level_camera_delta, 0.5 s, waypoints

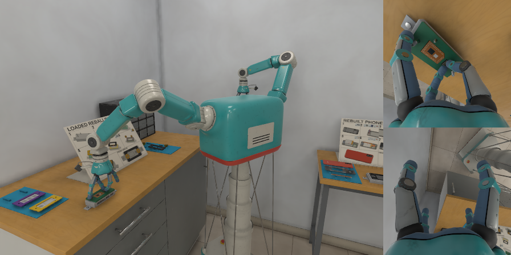R 359 274 1661, 0 100 0, -82 0 -58, 126, tips 0 -73 123, 72 0 123, 0 72 123, -72 0 123. L -375 498 891, 0 100 -1, -90 1 43, 2, tips 0 6 123, 77 0 121, 0 -9 123, -75 0 121. Base. Camera 536, 0 26 97, 100 2 0

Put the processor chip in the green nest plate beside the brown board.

R500500500i500500500 L501501498500500500498t500491494i498500501m500514491r500500500 B500500500
